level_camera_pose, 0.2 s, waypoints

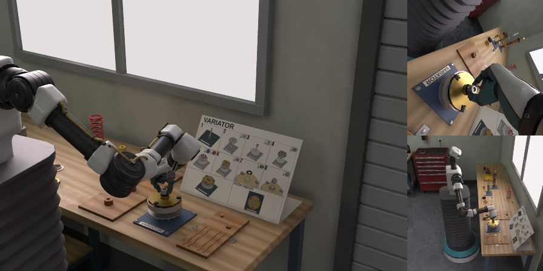R -134 908 1649, 11 95 29, -94 0 34, 9, tips 15 29 125, 15 64 126, 6 43 74, -10 40 66, -21 39 60. Base. Camera 1028, 0 40 92, 100 0 0
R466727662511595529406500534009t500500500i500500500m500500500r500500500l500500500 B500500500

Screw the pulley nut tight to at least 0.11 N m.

R466727662520595523424501565000t500505498i501493498m500500499
